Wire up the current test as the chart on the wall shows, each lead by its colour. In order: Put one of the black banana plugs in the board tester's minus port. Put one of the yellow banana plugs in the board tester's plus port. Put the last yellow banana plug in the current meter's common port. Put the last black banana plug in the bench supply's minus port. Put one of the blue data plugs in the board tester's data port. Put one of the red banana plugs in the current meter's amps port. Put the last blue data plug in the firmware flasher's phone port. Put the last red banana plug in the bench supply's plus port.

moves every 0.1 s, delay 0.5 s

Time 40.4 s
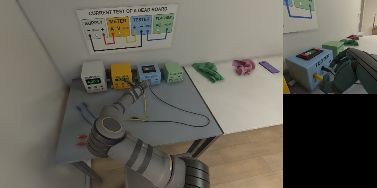C549 R500650401479562576592486537012t514522591i514557591m506536562e476588285

R451519458497493504500e501495474
R453522459496493503500e500499477
R458523463496493503500
R465524469497494503500
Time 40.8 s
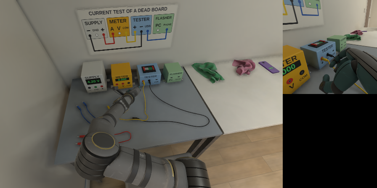C549 R483653387470562572589491545012t514522591i514557591m506536562e475585272

R474522477497495503500
R483519485
R491513492
hold
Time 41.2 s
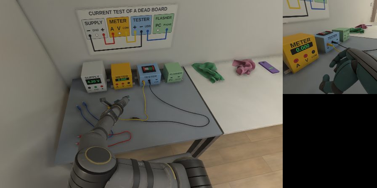C549 R467659373462563567585496552012t514522591i514557591m506536562e475585264

hold
hold
hold
R497500507
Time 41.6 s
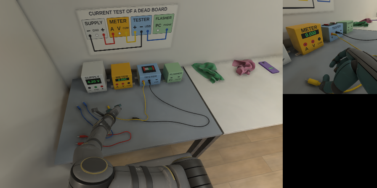C549 R458666365457564564583500556012t514522591i514557591m506536562e474588262

R492502513
R488508519
R486513521
R489517519
R492519514t500503500i500497500
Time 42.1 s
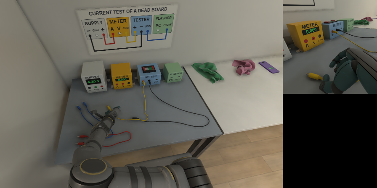C549 R457668364457564563583500556012t514522591i514557591m506536562e474588262

R496517508t501505500i501495500
R498513504500500500500
Ri500495500
Ri500495500
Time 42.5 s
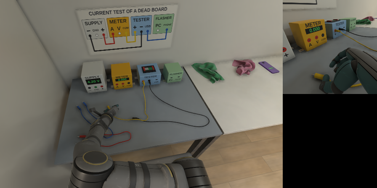C549 R453670370457564563583500556012t514522591i514557591m506536562e472592269

Rt499496500i500495500
Rt499496500i500495500
Rt500499499i500499499
Rt501505498i501497498m500500499
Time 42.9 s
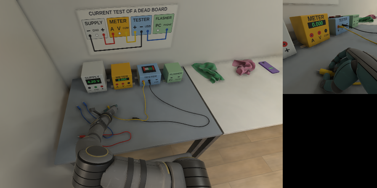C549 R452676373457564563583500556006t515526591i515553591m506536562e471596272

Rt501509497i501495497m500500497
Rt501509497i501494497
Rt501512495i502490494m500500497
Rt501512494i502489493m500500497
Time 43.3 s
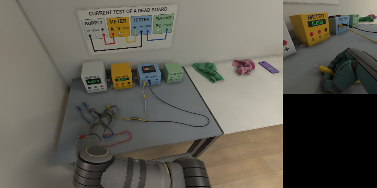C549 R452676373457564563583500556005t514524591i515548592m506536562e471596272

R500497500t501509496i502491495
R501492500m500500497
R502482502
R506469504498502500500m500500497e508474502
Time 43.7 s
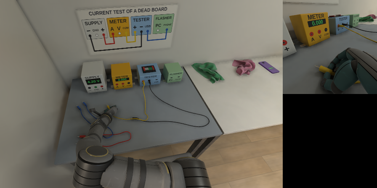C549 R452676373457564563583500556002t515527590i516547591m506536559e471596272

R515461510495505500500e516460512
R528458518491510500500
R542464529488514501500
R551475538487517502500i499491494m500501499
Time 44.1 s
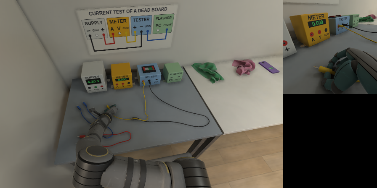C549 R452675373457564563583500556001t514528590i518547591m506537556e472594272

R555488545487517503500
R554500549487516503500
R546508550488514503500
R536513548489512503500e529515556
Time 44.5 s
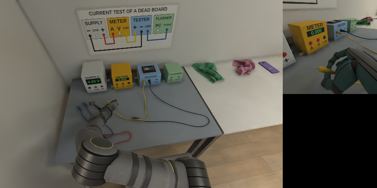C549 R457663376461568562586503550001t514528590i519547591m506537554e479580279

R524515541492509503500e525519547
R514513533t503512494i499489492e519520536
R507510524t503511494e513517524
R502506516t503509495i499491494e509512516
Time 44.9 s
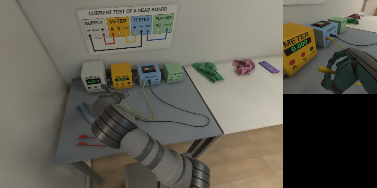C549 R472659388470575559593511534002t514528590i519547591m506537553e487575292

R501503510
hold
hold
R500499501
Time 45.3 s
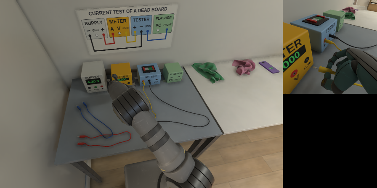C549 R482664402474580554596516522002t514528590i518547591m506537553e495581308

hold
hold
R500500501498501500500
R500501502496502500500
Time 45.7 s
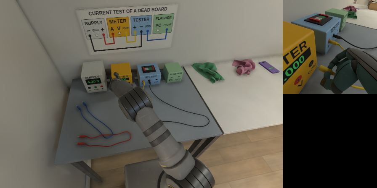C549 R482666407474580554596517521002t516528590i516547591m506537553e497584313

R500501503496502500500
R500500504497501500500
R500499505
R500499506
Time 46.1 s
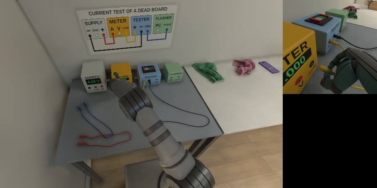C549 R482666407474580554596517521002t516528590i516547591m506537553e497584313

R500500506
R500500505
hold
hold
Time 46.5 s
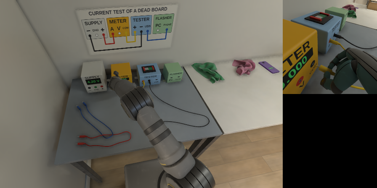C549 R482666408475582551597518519002t516528590i516547591m506537553e498586315

hold
R501500501504501501500t501511495i502490493
R500500501509502502500t501510496i502490494
R500500501514503502500t501508497i501492495
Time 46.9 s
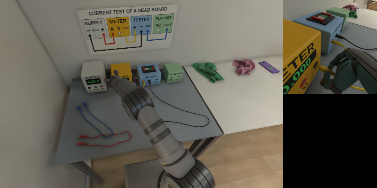C549 R482666410475583551597517519002t516528590i516547591m506537553e499588316

R500500501517503503500t501503499i501496498m500501499
R500499502517503503500t501502499
R500499502515502503500i501497498
R501499501511501502500t501503499
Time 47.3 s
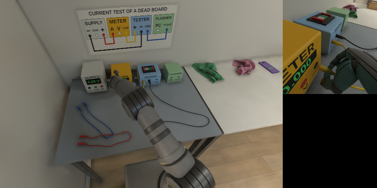C549 R482666410475580554597518519002t515528590i516547591m506537553e498588315

Rt501504499i500496498m500500501
Rt501505498i500495497
Ri501495497
R500500501
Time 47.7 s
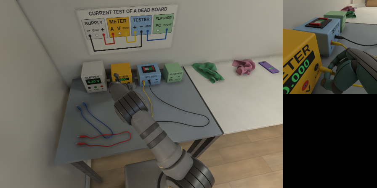C549 R481666411475570567597517519003t515527590i516547591m506538552e494588312

Rt501503499i501496498
Ri501497498
Ri501496498
Rt501509497i501491495m500499501
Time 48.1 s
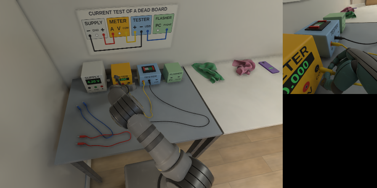C549 R482665411474564572597517520003t515527590i516547591m506538553e491589309

Rt502516492i503485490
R501499501499501500500t503521487i505481485
R501499503497500500500
R500499505497500500500t503523486i505479484m500500499
R500498507
